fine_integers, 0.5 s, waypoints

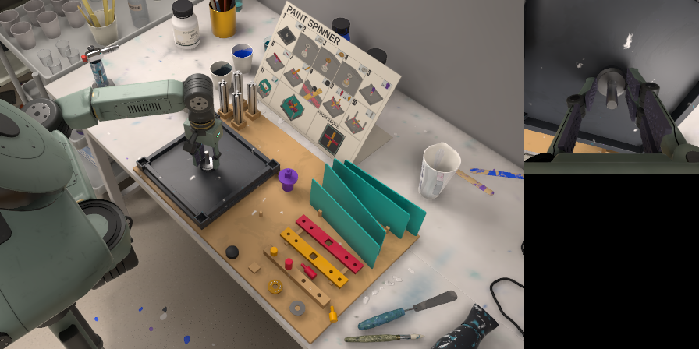R 598 180 56, -1 0 -100, -44 90 0, 39. Camera 146 -634 1195, 37 48 -80, 78 -62 -1
59750,17956,5641,7116,-30520,3,3911

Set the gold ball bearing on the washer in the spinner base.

59748,17942,7580,7106,-30521,-7,4265
